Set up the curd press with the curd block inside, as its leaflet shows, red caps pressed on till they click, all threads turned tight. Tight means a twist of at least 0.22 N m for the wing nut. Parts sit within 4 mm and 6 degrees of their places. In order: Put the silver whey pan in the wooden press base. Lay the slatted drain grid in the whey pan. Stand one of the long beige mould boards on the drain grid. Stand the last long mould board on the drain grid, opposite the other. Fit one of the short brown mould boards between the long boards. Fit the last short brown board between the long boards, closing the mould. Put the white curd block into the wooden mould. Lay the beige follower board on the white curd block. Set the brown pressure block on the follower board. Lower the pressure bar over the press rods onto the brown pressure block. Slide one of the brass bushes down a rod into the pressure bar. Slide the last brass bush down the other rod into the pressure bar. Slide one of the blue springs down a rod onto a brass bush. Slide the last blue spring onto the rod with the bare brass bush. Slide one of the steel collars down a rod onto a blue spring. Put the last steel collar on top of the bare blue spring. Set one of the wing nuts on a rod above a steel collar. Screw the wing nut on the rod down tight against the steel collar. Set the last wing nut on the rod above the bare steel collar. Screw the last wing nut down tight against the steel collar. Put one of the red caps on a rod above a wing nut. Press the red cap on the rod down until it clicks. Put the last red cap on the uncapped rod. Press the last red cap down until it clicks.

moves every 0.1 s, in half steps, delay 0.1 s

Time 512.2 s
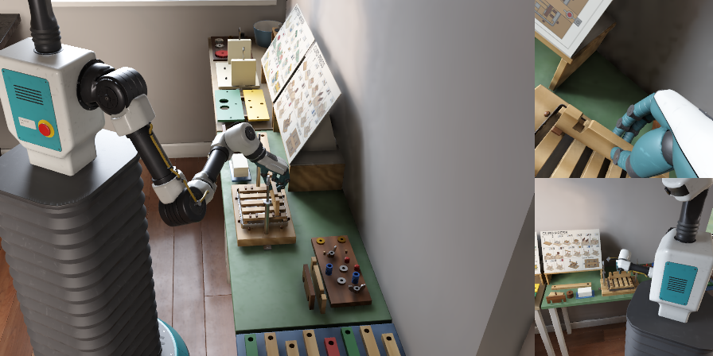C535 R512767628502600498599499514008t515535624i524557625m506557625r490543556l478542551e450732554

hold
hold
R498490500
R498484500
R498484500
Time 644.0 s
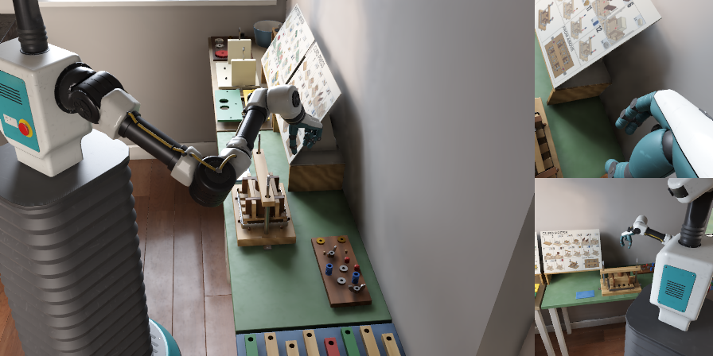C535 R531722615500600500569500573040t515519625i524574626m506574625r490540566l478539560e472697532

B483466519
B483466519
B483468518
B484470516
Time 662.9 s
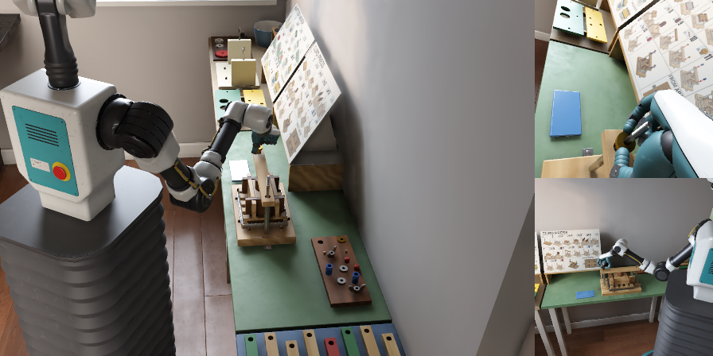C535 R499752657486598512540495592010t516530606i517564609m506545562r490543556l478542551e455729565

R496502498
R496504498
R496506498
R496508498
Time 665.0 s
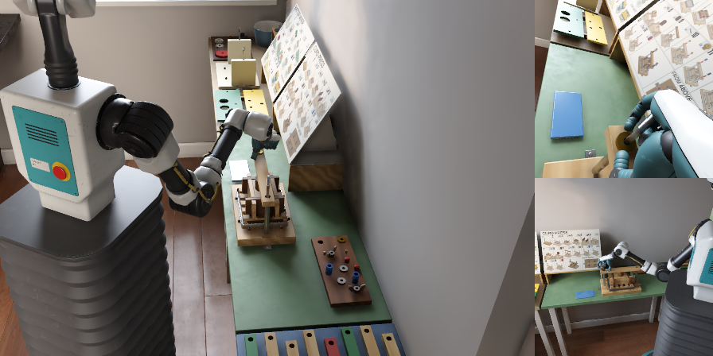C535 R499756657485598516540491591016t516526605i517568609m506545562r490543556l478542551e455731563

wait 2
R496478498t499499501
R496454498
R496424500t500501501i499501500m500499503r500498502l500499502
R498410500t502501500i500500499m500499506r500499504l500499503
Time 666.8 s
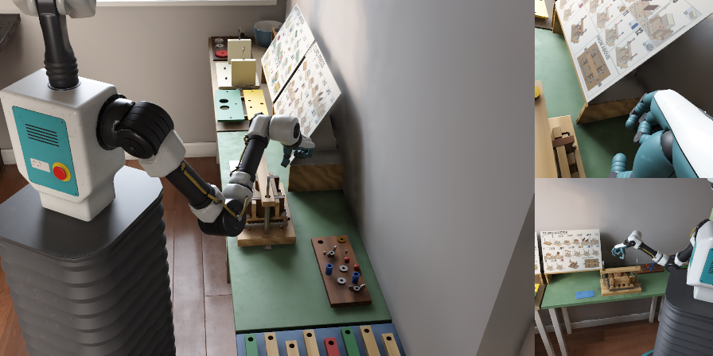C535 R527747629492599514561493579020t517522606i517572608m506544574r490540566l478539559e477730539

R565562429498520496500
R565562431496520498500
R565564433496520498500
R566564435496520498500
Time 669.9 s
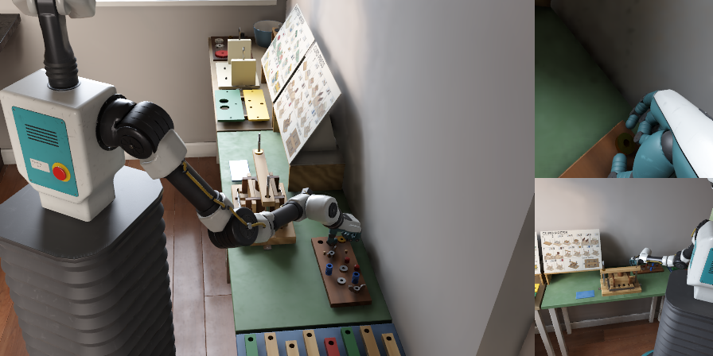C535 R565794594500600508586495552020t516522606i517572608m506544574r490540566l478539559e484727527

Rt501505500i501495500
hold
Ri501495500
Ri500495500
Ri500495500
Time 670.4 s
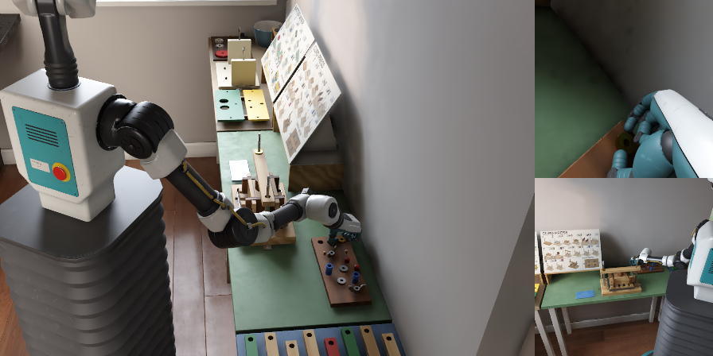C535 R565794594500600508586495552013t517527606i518566608m506544574r490540566l478539559e484727527

Rt500502501i500495500
R496500498t500503501i500497500
Rt499500500i500499499
Rt500502499i500497498m500500498r500500498l501500499
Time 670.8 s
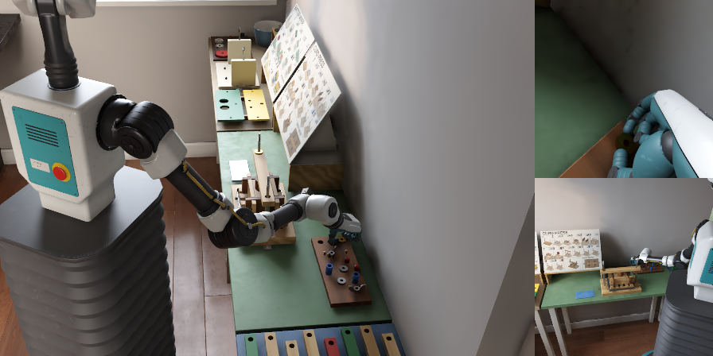C535 R565794594500600508586495552011t517528607i518563608m506543574r490540566l478539559e484727527

Rt500504498i501494497m500500497r500500497l501500497
Rm500500497
Rt501505498i501493497m500500497r500500497
Rm500500497r500500497l500500498
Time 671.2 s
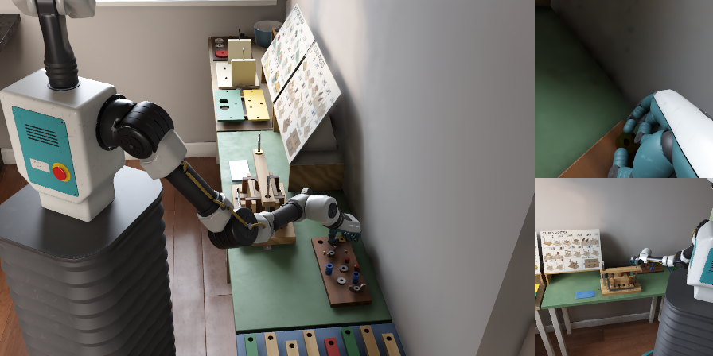C535 R564794594500600508586495552010t517529606i518564608m506544571r490540563l479539557e483727527

Rm500500497l500500498
Rm500500497r500500497l500501498
hold
R498496500m500500497r500501497l500501498
R498490500
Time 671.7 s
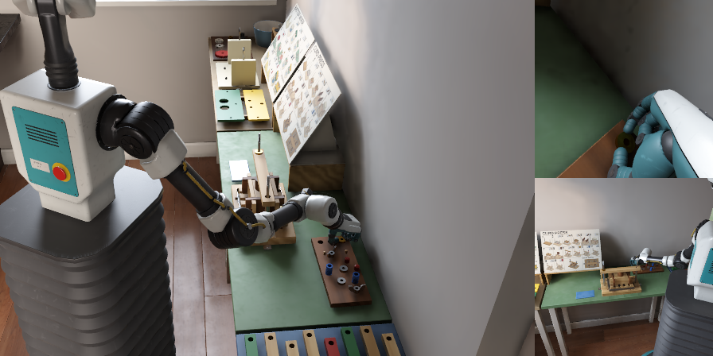C535 R565794594500600508586495552010t518529606i518564608m506544567r490540560l479540554e483727527

R498482500m500500497r500501498l500501498
R498476500
R496466500
R492454501t499505497m500501499r499501499l500501499
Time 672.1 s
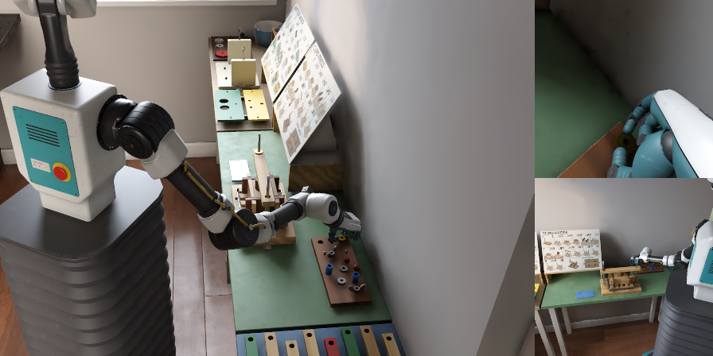C535 R565792594500600508586495552010t518529607i518564608m506544564r490541557l478541552e484727526

R478438502500498500500
R456424503
R438412502500496502500r500502499
R430408503
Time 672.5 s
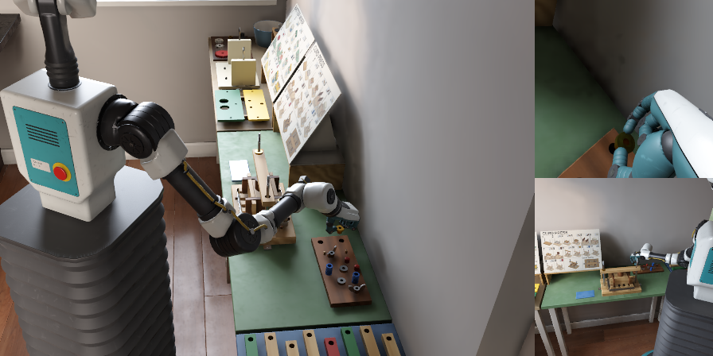C535 R561781594501600508585495552010t518529607i518564608m506545563r490542556l478542551e485726518

R428404505502496502500
R430404505502496502500
R430404505500496504500
R430404505500496504500
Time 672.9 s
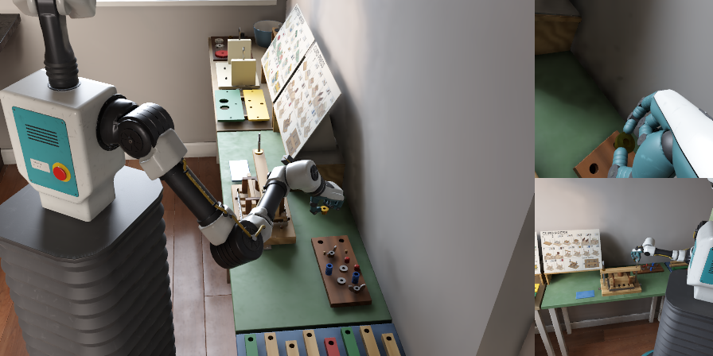C535 R547763595500600510584495554010t518529607i518564608m506545563r490543556l478542551e487722506

R426406507500496504500
R424408507500496502500
R420412508500496502500
R414420508500496502500
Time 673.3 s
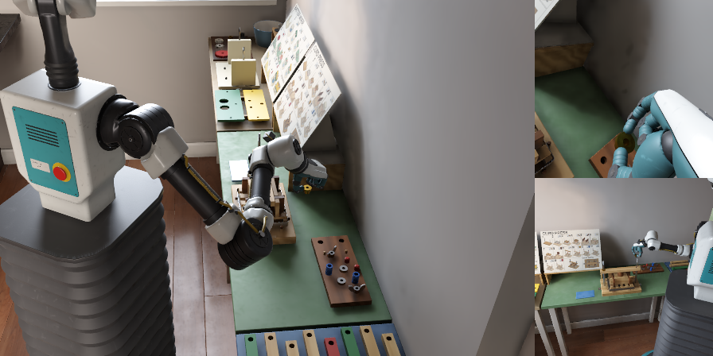C535 R533745596498599510583496556010t518529607i518564608m506545563r490543556l478542551e492716501

R408434508500496504500
R405454511500496504500
R414476510
R432496509
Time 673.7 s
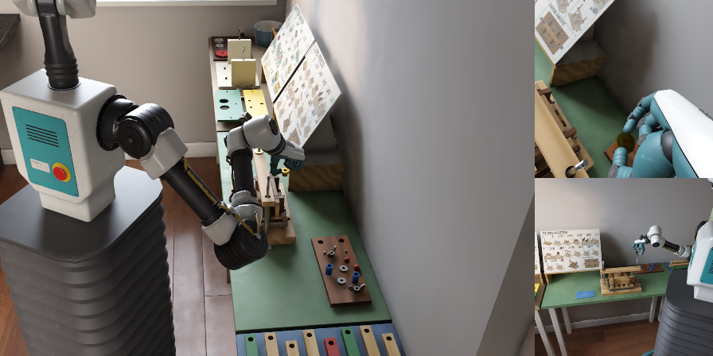C535 R516732596497599511581496558010t518529607i518564608m506545563r490543556l478542551e487722506

R458504507
R480504505500498500500
hold
hold
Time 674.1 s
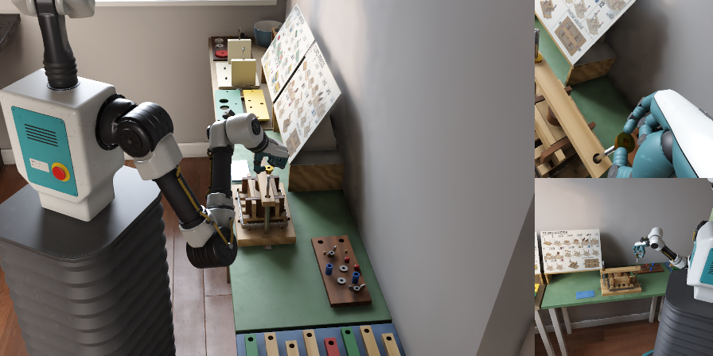C535 R506732597496599511581497559010t518529607i518564608m506545563r490543556l478542551e472733516

hold
hold
hold
hold
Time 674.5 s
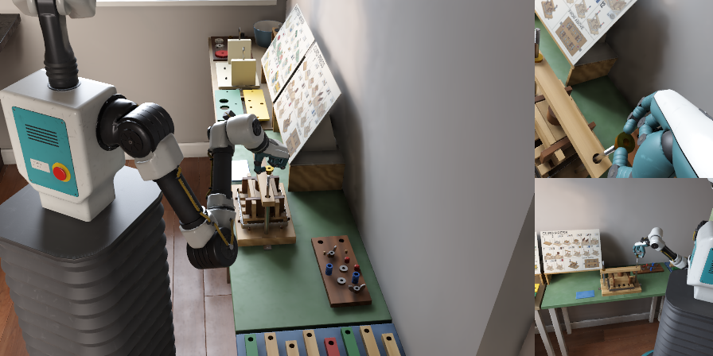C535 R507732597496599511581497559010t518529607i518564608m506545563r490543556l478542551e472733516

R496498504
R496498504
hold
hold
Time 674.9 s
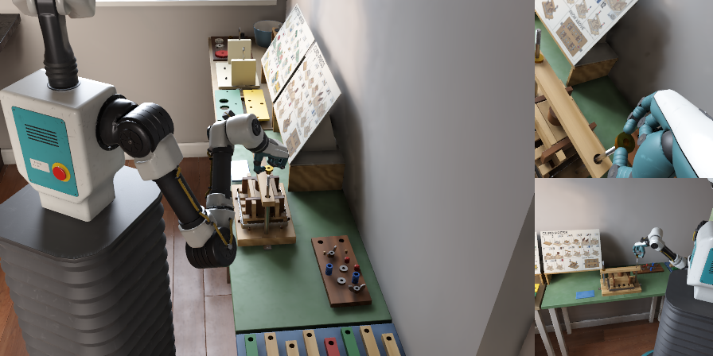C535 R506732598496599511581497559010t518529607i518564608m506545563r490543556l478542551e471734517

R496498502498500500500
R496502502
R496504504496500498500
R496506502
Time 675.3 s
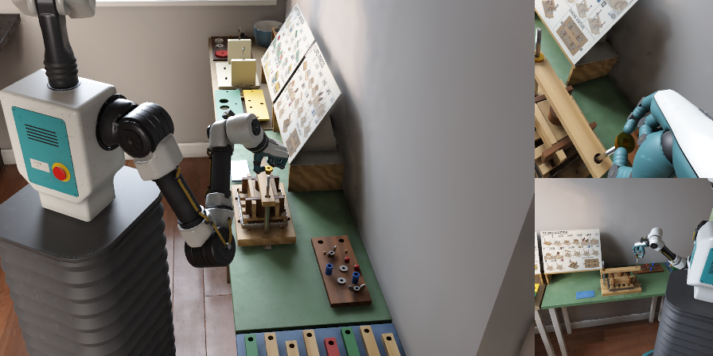C535 R506733598496599510581497559010t518529607i518564608m506545563r490543556l478542551e469735518

R496504502
R498506500
R498508502
R498508502
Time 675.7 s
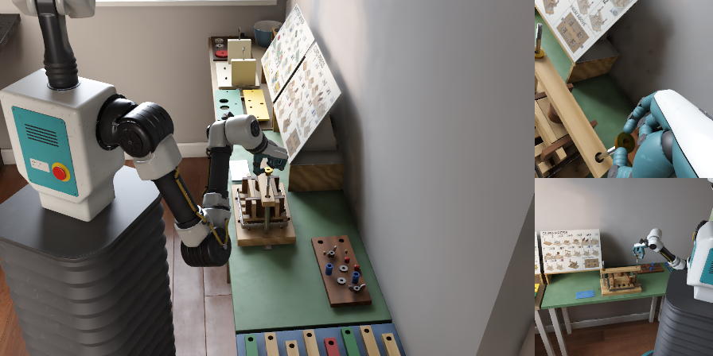C535 R506734598497600509581498559010t518529607i518564608m506545563r490543556l478542551e468735519

R496508502
R496506502
R496504502
hold
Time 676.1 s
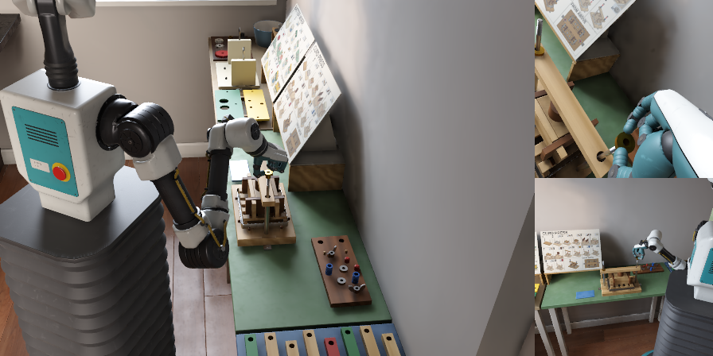C535 R506736598497600509581497559010t517529607i518564608m506545563r490543556l478542551e466736518

R498500502
hold
hold
hold
